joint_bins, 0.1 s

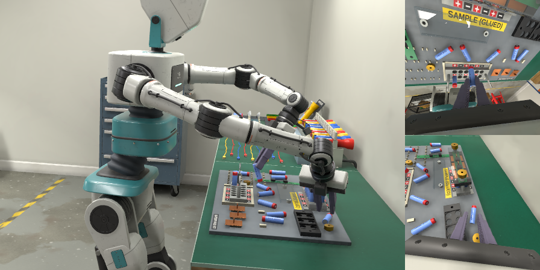R joints 76 29 -88 38 125 -64 -77, 660 -189 63, 17 60 -78, 96 -28 -1, 29. L joints 91 17 -104 68 130 -82 65, 440 18 125, -45 -32 -83, 40 -91 13, 17. Torso joints 377. Base. Camera 495 -1704 554, -14 97 -19, 99 16 5

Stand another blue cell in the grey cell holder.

128 127 128 127 128 128 128 57 121 118 131 116 134 124 134 0 128 128 128 128
